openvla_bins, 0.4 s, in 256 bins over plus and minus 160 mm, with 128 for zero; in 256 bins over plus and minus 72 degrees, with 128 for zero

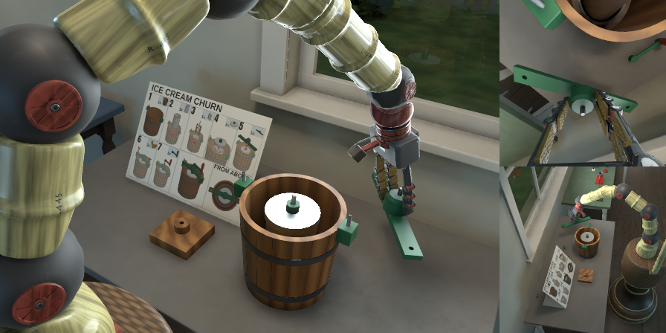R 317 66 951, 25 75 61, -37 -51 77, 53. Base. Camera 809, 2 -83 -56

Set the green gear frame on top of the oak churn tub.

83 85 93 130 105 115 84 128 128 128
